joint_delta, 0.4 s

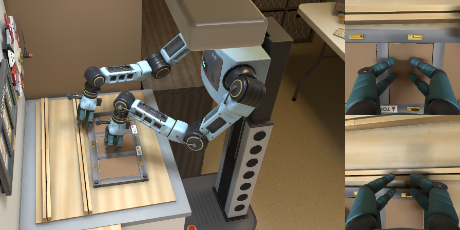R joints 39 5 -25 69 17 -86 114, 608 -125 53, 29 8 -95, -2 -100 -9, 29, tips 19 -23 131, 19 23 131, -19 23 131, -19 -23 131. L joints 25 -8 -31 85 -1 -97 120, 509 25 44, 25 -1 -97, -3 -100 0, 30, tips 19 23 131, 19 -23 131, -19 -23 131, -19 23 131. Torso joints 708. Base. Camera 628 1214 1233, -22 -72 -65, -97 24 6

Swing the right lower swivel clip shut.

R457510497559490490514501t500499500i500500500m500500500r500500500 L492504496487496525504500i500500499m500500501r500506502 T499 B500500500
